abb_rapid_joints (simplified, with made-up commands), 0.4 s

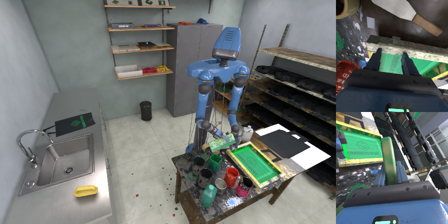R joints 26 -2 129 57 -90 81, 498 -213 338, 67 61 -43, 67 -24 71, 26. L joints -36 1 101 -8 -91 36, 425 1 87, 24 0 -97, -1 100 0, 55. Torso joints 751. Base. Camera 1187 -1057 1260, -76 33 -56, 39 92 2
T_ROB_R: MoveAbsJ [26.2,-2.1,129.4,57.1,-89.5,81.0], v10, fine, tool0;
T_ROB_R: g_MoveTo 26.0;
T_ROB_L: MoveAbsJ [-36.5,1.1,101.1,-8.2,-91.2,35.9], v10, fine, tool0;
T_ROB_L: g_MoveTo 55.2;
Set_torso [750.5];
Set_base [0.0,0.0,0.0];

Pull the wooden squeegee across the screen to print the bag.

T_ROB_R: MoveAbsJ [26.2,-2.1,129.5,57.1,-89.6,81.0], v10, fine, tool0;
T_ROB_R: g_MoveTo 0.0;
T_ROB_L: MoveAbsJ [-36.4,1.1,96.8,-7.4,-88.2,36.4], v80, fine, tool0;
Set_base [0.0,-0.2,0.0];
